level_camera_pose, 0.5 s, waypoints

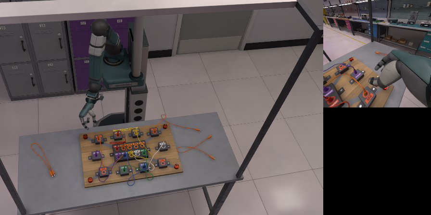R -252 1688 1216, 38 77 -52, -84 5 -54, 16, tips 15 25 124, 15 69 125, 7 43 74. Base. Camera 1846, 8 77 63, 100 -10 0
R437922554538577448416505446016t500500500i500500500m500500500 B500500500

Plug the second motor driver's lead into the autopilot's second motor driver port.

B406500501
